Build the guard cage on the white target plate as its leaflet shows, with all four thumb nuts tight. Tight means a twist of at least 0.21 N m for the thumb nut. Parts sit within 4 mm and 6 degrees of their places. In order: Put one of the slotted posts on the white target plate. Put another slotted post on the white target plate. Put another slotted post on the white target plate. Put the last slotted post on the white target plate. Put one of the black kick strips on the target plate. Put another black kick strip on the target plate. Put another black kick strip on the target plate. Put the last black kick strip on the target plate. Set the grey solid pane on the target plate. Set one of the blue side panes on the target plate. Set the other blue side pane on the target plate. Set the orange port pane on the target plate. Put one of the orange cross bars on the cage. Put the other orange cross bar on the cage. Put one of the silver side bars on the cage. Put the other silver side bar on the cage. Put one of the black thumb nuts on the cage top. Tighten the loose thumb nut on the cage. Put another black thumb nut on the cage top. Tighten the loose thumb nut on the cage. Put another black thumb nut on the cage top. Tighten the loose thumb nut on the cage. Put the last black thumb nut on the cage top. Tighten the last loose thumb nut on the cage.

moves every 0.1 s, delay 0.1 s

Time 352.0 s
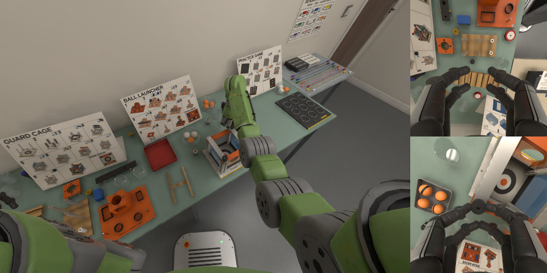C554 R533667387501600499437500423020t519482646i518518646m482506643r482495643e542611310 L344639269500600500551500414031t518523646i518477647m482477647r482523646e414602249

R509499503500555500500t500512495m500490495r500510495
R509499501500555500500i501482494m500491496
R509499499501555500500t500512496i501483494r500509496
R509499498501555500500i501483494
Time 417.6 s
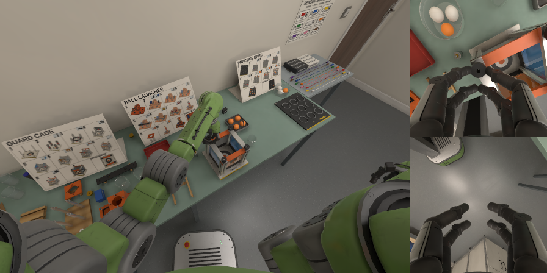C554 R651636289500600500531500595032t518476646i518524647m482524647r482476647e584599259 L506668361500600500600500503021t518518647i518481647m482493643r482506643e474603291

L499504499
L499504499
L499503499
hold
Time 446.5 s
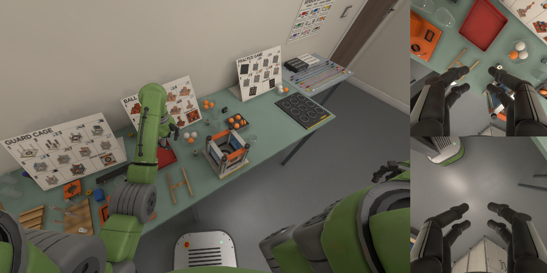C554 R651634289500600500531500595032t518476646i518524647m482524647r482476647e584598260 L461646345500600501543499590033t519524646i518475647m482476647r482524647e454612274

hold
hold
hold
hold
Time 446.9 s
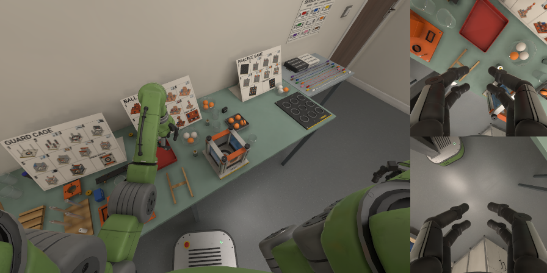C554 R651634289500600500531500595032t518476646i518524647m482524647r482476647e584598260 L460646345500600500543500590033t519524646i518475647m482476647r482524647e453612273

hold
hold
hold
hold
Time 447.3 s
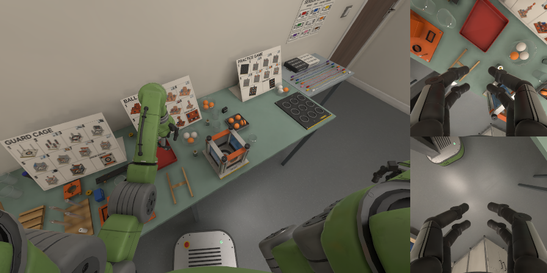C554 R651634289500600500531500595032t518476646i518524647m482524647r482476647e584598260 L460646345499600500543500590033t519524646i518475647m482476647r482524647e453612274

hold
hold
hold
hold
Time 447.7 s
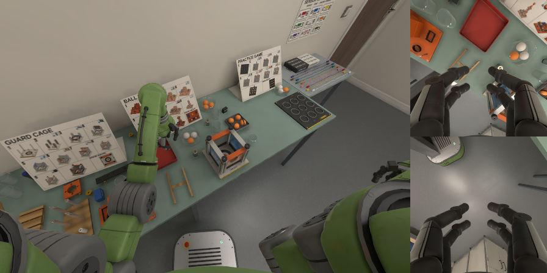C554 R651634289500600500531500595032t518476646i518524647m482524647r482476647e584598260 L460646345499600500543500590033t519524646i518475647m482476647r482524647e453612273

done
